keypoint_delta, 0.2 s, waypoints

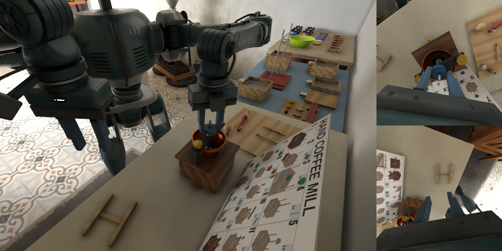R -181 239 255, -1 100 0, -100 -1 9, 40. L 55 321 406, 0 100 0, 97 0 24, 37. Base. Camera 512, -1 62 79, 100 2 0

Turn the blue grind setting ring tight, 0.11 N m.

R500500500 L500500500500500500500500500 B500500500
